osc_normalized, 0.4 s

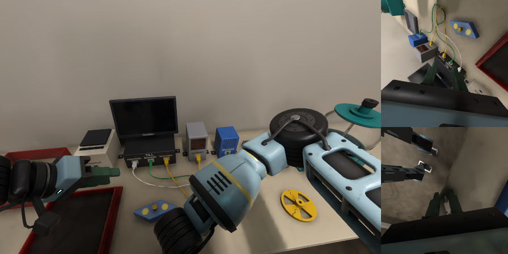R 253 6 14, -1 1 -100, 80 60 0, 22. L 406 173 211, 47 -56 -68, -2 76 -64, 34. Base. Camera 152 -9 558, 78 -8 -62, -10 -99 0

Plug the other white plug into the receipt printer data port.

[0.000, 0.000, 0.000, 0.000, 0.000, 0.000, 0.99, 0.000, 0.000, 0.000, 0.000, 0.000, 0.000, 0.38, 0.000, 0.000, 0.000]
